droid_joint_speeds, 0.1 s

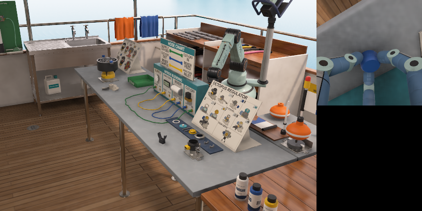R joints 16 27 94 6 32 -6, 549 -157 20, 25 -6 -97, 94 -24 26, 25, tips 0 -19 146, 19 11 146, -18 10 146. Torso joints 154. Base. Camera 2600 55 883, -89 -25 -38, -27 96 0

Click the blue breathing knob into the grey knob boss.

[-0.01, -0.12, 0.04, -0.04, 0.02, 0.04, 0.93, 0.000, 0.000, 0.000, 0.000, 0.000, 0.000, 0.000, 0.000, 0.000, 0.000, 0.000, 0.000, 0.00]
